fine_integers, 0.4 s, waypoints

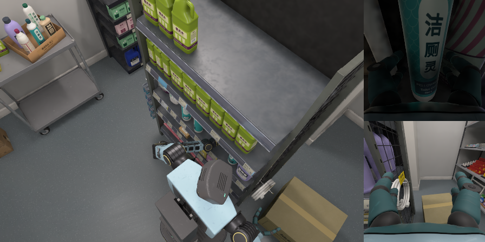R 291 -279 105, 100 1 0, 1 -100 0, 112, tips 19 -67 131, 19 67 130, -19 67 130, -19 -67 131. L 542 207 95, 96 -28 0, -28 -96 1, 81, tips 18 49 131, 19 -48 131, -19 -48 131, -19 49 131. Base. Camera -175 -181 1655, 28 39 -88, 77 -63 -3
29104,-27867,10500,-22174,-72,-22151,11170,1893,-6700,13055,1857,6714,13031,-1857,6717,13033,-1857,-6678,13071,54239,20656,9483,20698,-2889,20633,8053,1820,4891,13067,1857,-4782,13126,-1857,-4823,13128,-1857,4863,13133,0,0,0

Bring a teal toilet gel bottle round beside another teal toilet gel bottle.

28988,-27904,10534,-22160,-69,-22161,11170,1904,-6763,13082,1857,6744,13068,-1857,6721,13028,-1857,-6669,13078,39580,20224,12019,22736,1130,22732,8061,1823,4868,13069,1857,-4812,13123,-1857,-4813,13124,-1857,4851,13139,1,16,1
